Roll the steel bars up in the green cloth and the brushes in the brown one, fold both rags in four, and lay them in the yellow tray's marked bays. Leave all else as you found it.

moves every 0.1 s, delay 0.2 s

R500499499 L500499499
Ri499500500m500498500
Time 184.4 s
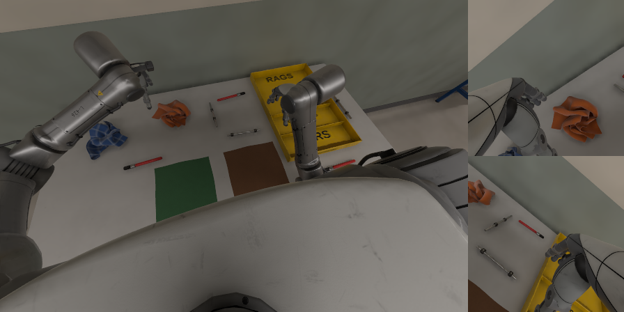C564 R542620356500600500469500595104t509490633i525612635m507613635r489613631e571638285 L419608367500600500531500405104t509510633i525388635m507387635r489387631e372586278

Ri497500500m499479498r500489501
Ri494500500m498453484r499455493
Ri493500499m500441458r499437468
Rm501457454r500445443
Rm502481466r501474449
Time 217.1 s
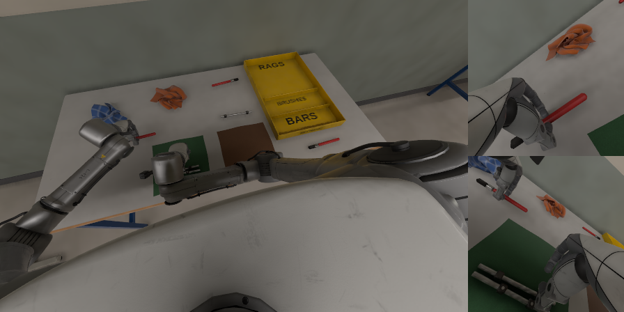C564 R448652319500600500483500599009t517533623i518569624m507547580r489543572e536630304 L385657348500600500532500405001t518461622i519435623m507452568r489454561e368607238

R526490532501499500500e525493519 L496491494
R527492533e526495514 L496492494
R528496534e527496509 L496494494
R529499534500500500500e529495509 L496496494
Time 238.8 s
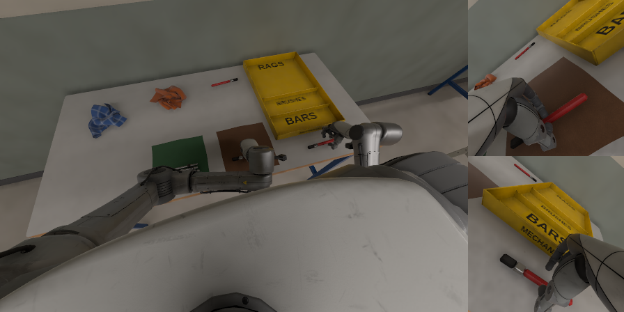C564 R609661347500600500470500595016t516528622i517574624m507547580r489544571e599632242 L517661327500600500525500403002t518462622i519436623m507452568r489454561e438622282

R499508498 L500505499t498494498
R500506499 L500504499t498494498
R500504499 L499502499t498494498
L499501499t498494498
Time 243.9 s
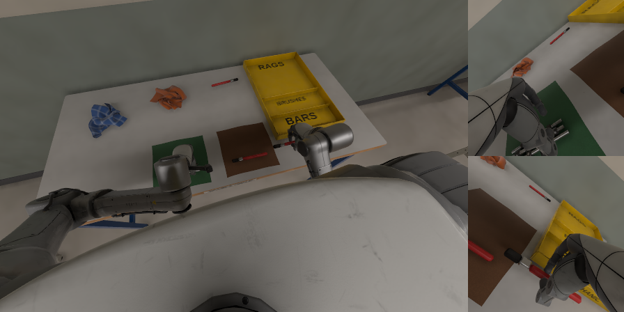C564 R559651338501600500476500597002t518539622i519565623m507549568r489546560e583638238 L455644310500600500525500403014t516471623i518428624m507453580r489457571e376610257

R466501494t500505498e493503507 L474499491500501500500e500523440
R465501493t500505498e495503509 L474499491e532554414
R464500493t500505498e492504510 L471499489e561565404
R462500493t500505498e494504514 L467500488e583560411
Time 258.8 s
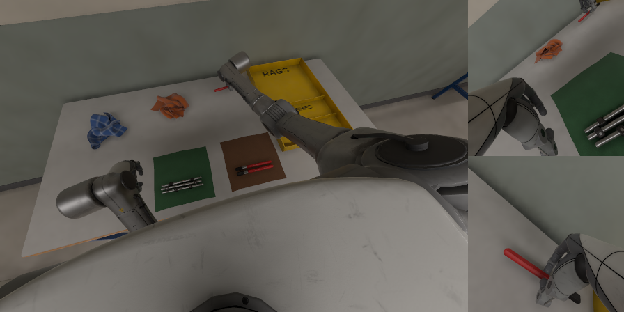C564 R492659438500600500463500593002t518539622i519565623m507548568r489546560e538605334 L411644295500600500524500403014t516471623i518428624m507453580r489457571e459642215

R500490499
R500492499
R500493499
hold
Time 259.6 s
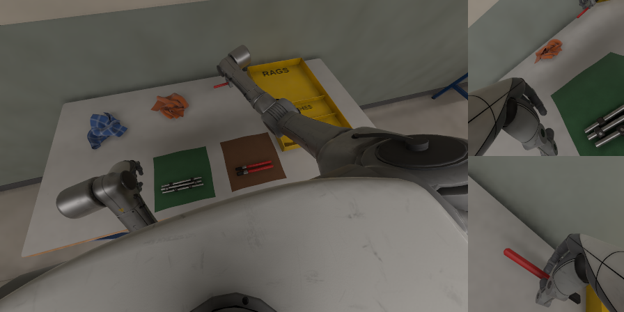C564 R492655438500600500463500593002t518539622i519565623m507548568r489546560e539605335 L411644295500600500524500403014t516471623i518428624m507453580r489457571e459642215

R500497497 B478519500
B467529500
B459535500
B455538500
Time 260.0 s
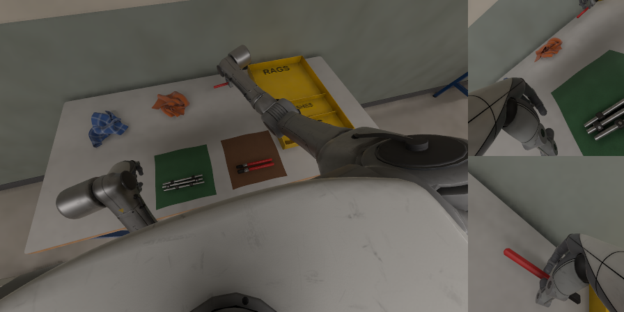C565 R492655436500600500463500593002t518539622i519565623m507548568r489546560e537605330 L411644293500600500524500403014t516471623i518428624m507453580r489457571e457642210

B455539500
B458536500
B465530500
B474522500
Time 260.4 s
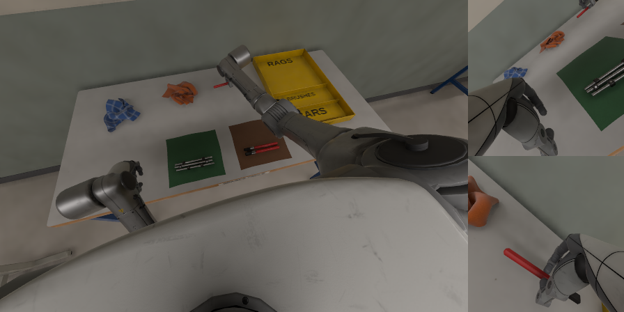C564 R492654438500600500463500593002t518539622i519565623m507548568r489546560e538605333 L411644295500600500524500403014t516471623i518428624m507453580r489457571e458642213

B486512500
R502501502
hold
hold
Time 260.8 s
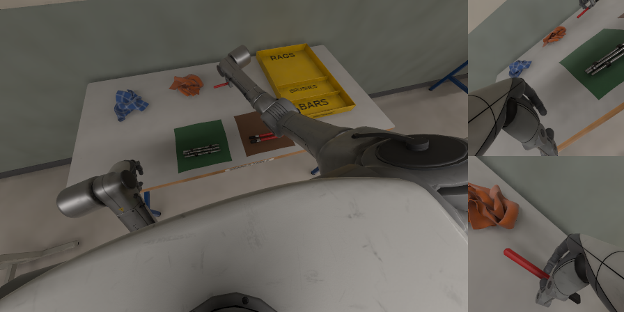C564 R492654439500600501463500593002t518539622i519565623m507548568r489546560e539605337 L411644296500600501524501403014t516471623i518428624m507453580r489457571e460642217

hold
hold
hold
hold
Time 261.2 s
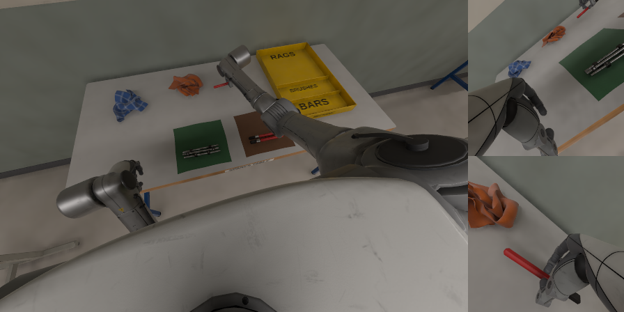C564 R492654438500600500463500593002t518539622i519565623m507548568r489546560e539605334 L411644295500600500524500403014t516471623i518428624m507453580r489457571e459642214

hold
hold
hold
R504497492500501500500
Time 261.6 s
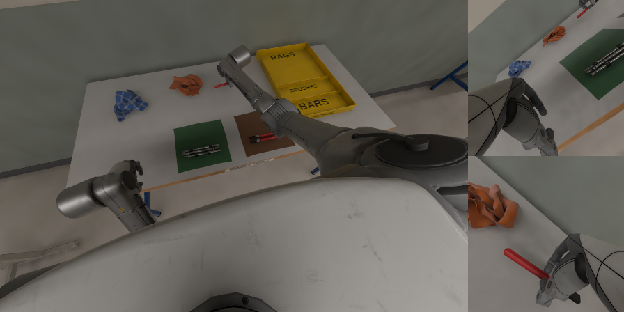C564 R492655438500600500463500593002t518539622i519565623m507548568r489546560e539605335 L411644295500600500524500403014t516471623i518428624m507453580r489457571e459642215

R508496485500502500500
R513495476500503500500
R517493469500504500500
R520492463500505500500
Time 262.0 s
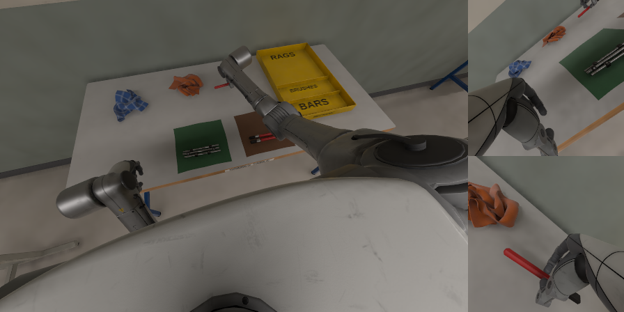C564 R494654434500600500465500594002t518539622i519565623m507548568r489546560e543611330 L411644295500600500524500403014t516471623i518428624m507453580r489457571e459642215

R521491461499505500500
R522491460499505500500
R522492460499505500500
R522494460499504500500
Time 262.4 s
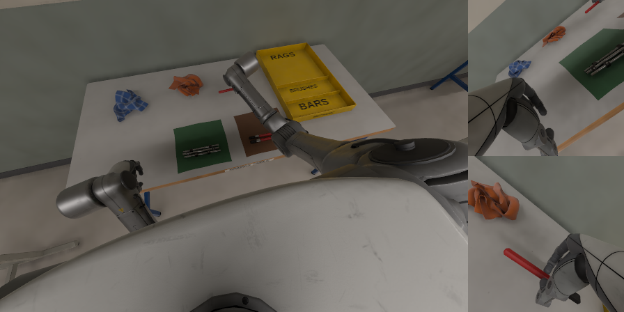C564 R503650419500600501472499596002t518539622i519565623m507548568r489546560e552623319 L411644295500600500524500403014t516471623i518428624m507453580r489457571e459642215

R522495461499503500500
R523498460499502499500
R524500460
R524502460
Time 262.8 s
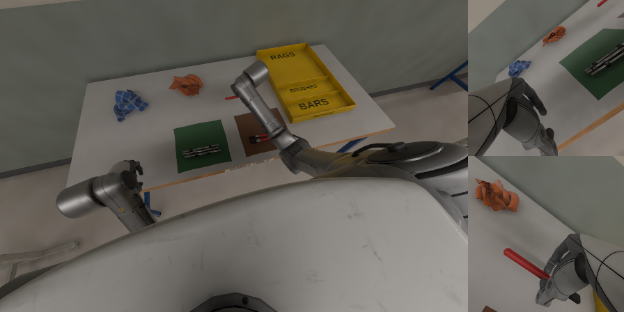C564 R512648403499600501477498597002t518539622i519565623m507548568r489546560e560631306 L411644295500600500524500403014t516471623i518428624m507453580r489457571e459642215

R524502461
R524502460
R524502460
R524503460e522507467
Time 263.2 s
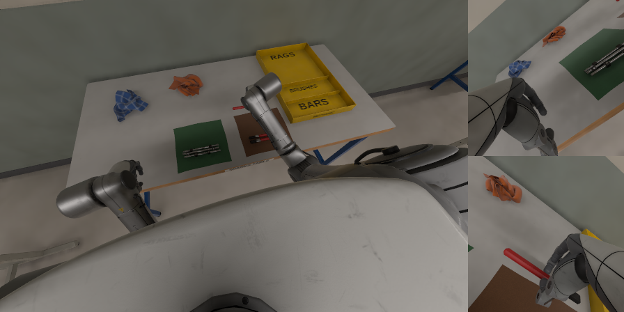C564 R522649387500600501477499597002t518539622i519565623m507548568r489546560e568637291 L411644295500600500524500403014t516471623i518428624m507453580r489457571e459642215

R523503461e522505466
R523503461
R522503462
R519505467
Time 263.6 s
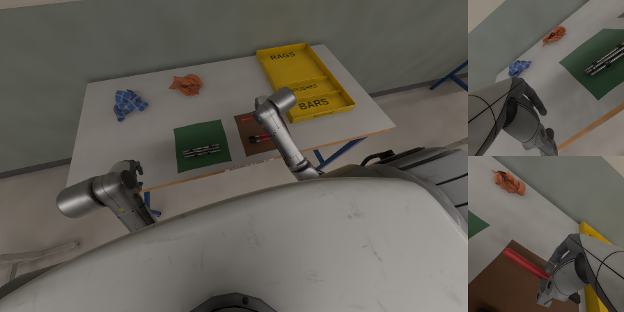C564 R532650371500600501477499597002t518539622i519565623m507548568r489546560e577639276 L411644295500600500524500403014t516471623i518428624m507453580r489457571e459642216

R515507474
R509510482
R505511488
R502509493
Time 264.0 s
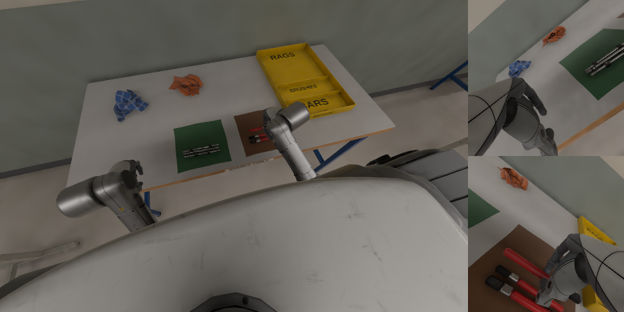C564 R539653358500600501477499597002t518539622i519565623m507548568r489546560e582640263 L411644295500600500524500403014t516471623i518428624m507453580r489457571e458642216

R501506495
hold
R500500499
hold
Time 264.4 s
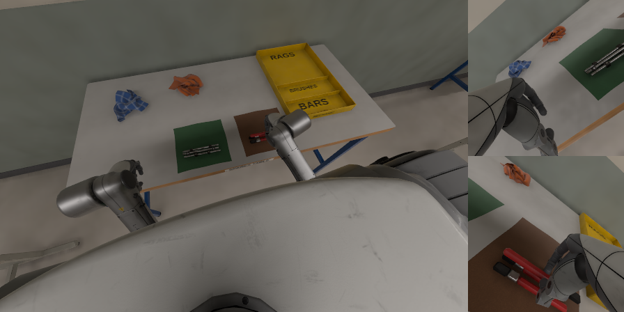C564 R540656356500600500477500597002t518539622i519565623m507548568r489546560e583640260 L411644295500600500524500403014t516471623i518428624m507453580r489457571e459642216

hold
R500500499
R500502499
R500504499
R500506499
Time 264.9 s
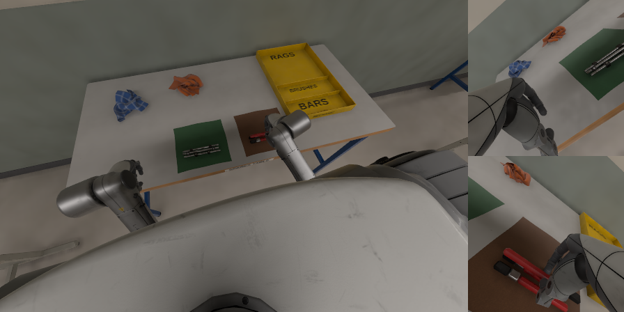C564 R540657356500600500477500597002t518539622i519565623m507548568r489546560e583640260 L411644295500600500524500403014t516471623i518428624m507453580r489457571e459642216

R500507499
R499506499
R499505499
R500503499
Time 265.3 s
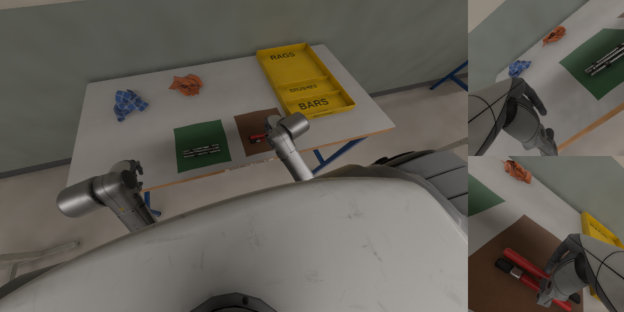C564 R540660356500600500477500597002t518539622i519565623m507548568r489546560e583640258 L411644295500600500524500403014t516471623i518428624m507453580r489457571e459642216

hold
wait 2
Rt500502500i500497499
Rt500501500i500499500
Rt500499500i500501500
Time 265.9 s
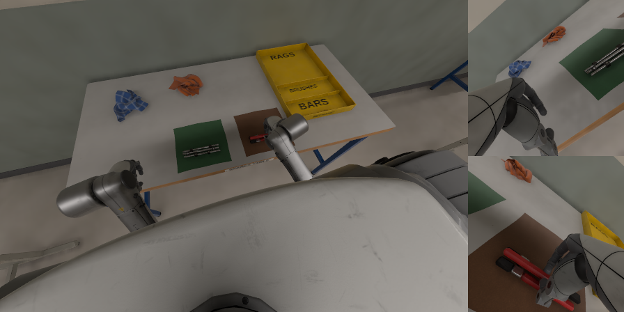C564 R540661356500600500477500597002t518539622i519565623m507548568r489546560e583640258 L411644295500600500524500403014t516471623i518428624m507453580r489457571e459642216

hold
Rt500499499i500501499
Rt500499500i500501500
Rt499494500i499505500m500500501r500500501
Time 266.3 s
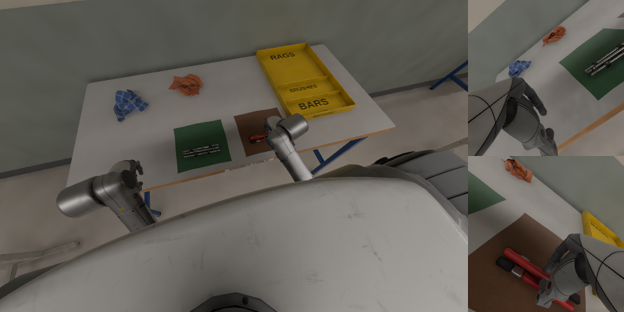C564 R540661356500600500477500597004t517537622i519566624m507548568r489546560e583640258 L411644295500600500524500403014t516471623i518428624m507453580r489457571e459642216

Rm500499506r500498505
Rr500497507
Ri500501500m500500507r500498507
Rm500500506r500499506
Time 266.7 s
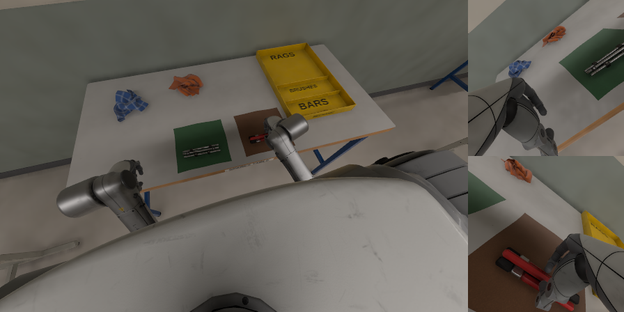C564 R540661356500600500477500597011t517532622i518571624m507547571r489545563e583640258 L411644295500600500524500403014t516471623i518428624m507453580r489457571e459642216

Rm500500505r500500504
Rm500500504
hold
hold
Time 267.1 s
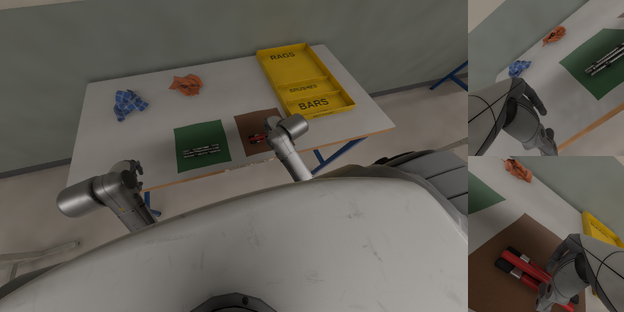C564 R540661356500600500477500597012t517531622i518571624m507547579r489543571e583640258 L411644295500600500524500403014t516471623i518428624m507453580r489457571e459642216

hold
R500496499 L500499500e496501498
R500492499 L501499501e492501495
R499487499 L502500501e491501494
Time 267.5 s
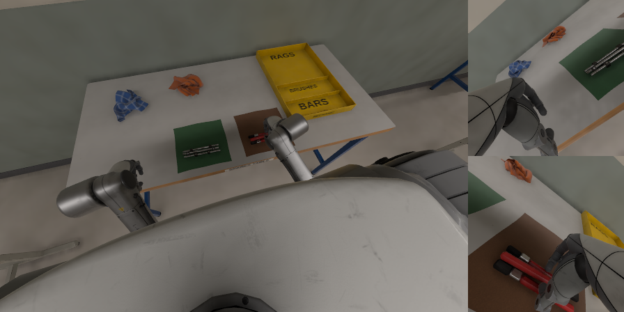C564 R540661356500600500477500597012t517531622i518571624m507547580r489543571e583640258 L411644295500600500524500403014t516471623i518428624m507453580r489457571e458642216

R499483498 L504500502e491501495
R496482496 L505500504e491501496
R492482494499500501500 L506500506500500499500e491501498
R483485488499500502500 L509501508501500498500e489501498
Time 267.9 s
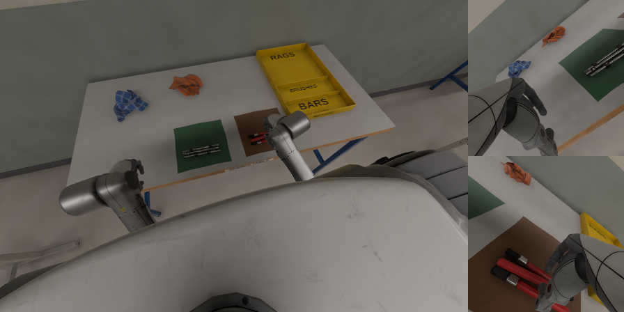C564 R540656355500600500477500597012t517531622i518571624m507547580r489543571e583640260 L412644297500600500524500403014t516471623i518428624m507453580r489457571e454643213

R475488482499500503500 L512501511501500497500e487502498
R468492477499499503500 L514502513501500496500e485502499
R464493474499499504500 L515502515502500496500e484501500
R463494474499499504500e487503493 L515503515502500496500e484501501
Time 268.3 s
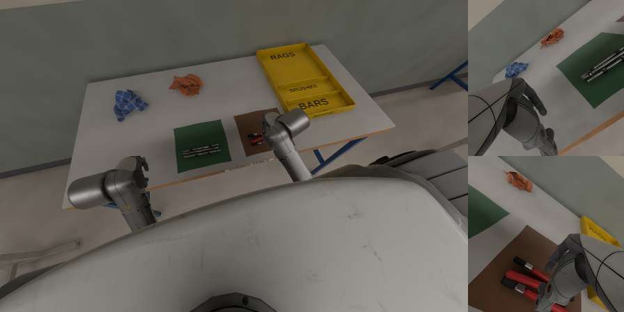C564 R532650350497600500477500597012t517531622i518571624m507547580r489543571e577641259 L416645301503600501524500403014t516471623i518428624m507453580r489457571e449643213

R463494474499499504500e495501498 L516502515501500496500e485501502
R464495475499499504500e495500500 L518502515501500496500e485500502
R464497477499499504500e495501503 L519503514501500496500e486500501
R465499480e495501507 L520504511501500497500e488500500
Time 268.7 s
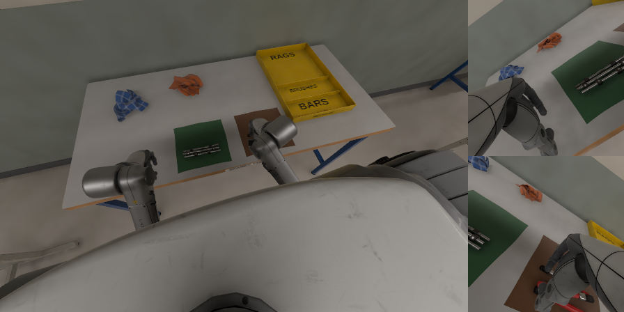C564 R516648339492600499476499597012t517531622i518571624m507547580r489543571e573642257 L424646308508600502525500403014t516471623i518428624m507453580r489457571e443644214

R466502483499500502500e497501513 L523504508e489500499
R467503486e491501510 L525504507e489500498
R468504488e490501512 L526504506e489499500
R469504488e491500515 L524504505e489499501
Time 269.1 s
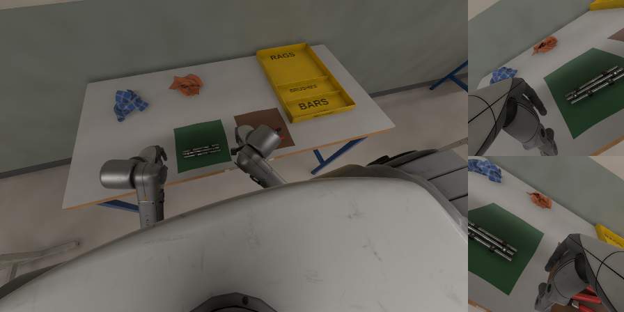C564 R502648332489599498476499597012t517531622i518571624m507547580r489543571e570643260 L433648313511599503525500403014t516471623i518428624m507453580r489457571e438644214

R472504489e494500518 L523504505e489500502
R479503492e496500516 L518503504e490500503
R486502494e497499512 L513502502e492500503
R493500497e499499507 L507501500e495500501
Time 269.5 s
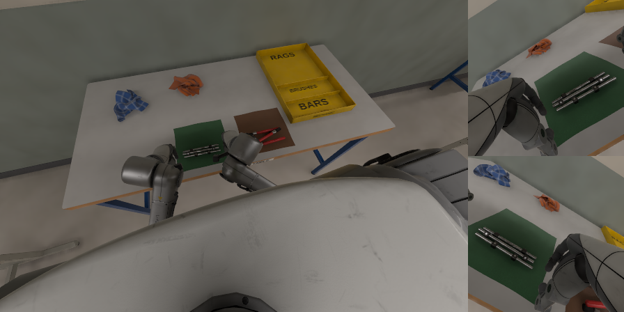C564 R489650327489599498476500597012t517531622i518571624m507547580r489543571e567643266 L443650315511599503525500403014t516471623i518428624m507453580r489457571e434643215

R498500498
L500499499
hold
hold
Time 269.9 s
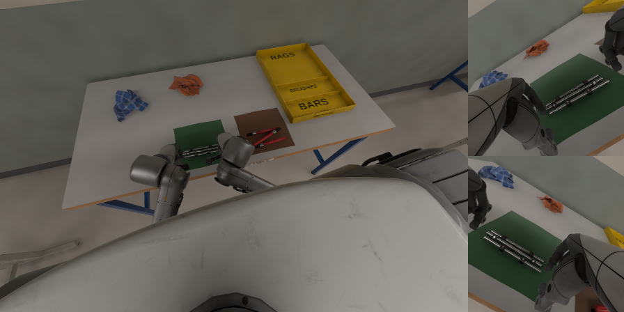C564 R486650326488599497476500597012t517531622i518571624m507547580r489543571e567643268 L445651316511599503525500403014t516471623i518428624m507453580r489457571e433643215

hold
Rt499496503i500504504m499500504r500500501
Rt497486510i498518511m499502521r500498514
Rt494471513i501531512m498524545r499511542
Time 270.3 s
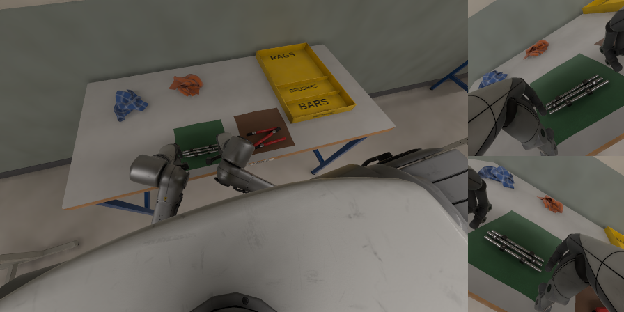C564 R486650326488599497476500597012t517531622i518571624m507547580r489543571e567643268 L445650316512599503525500403014t516471623i518428624m507453580r489457571e433643215

Rt494466508i506531507m499557549r498542557
Rt495472501i506520501m499556533r498569544
Rt498485498i506511498m502537510r501552520
Rm502518500r501526502
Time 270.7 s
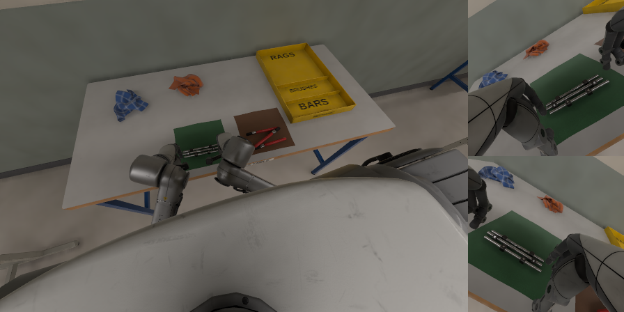C564 R486650326488599497476500597078t510500635i521606636m505583632r488565624e567643268 L445650316512599503525500403014t516471623i518428624m507453580r489457571e433643215

Rr501512498
hold
Rm500502500
Lt499502503i500495505m499500505r500500501
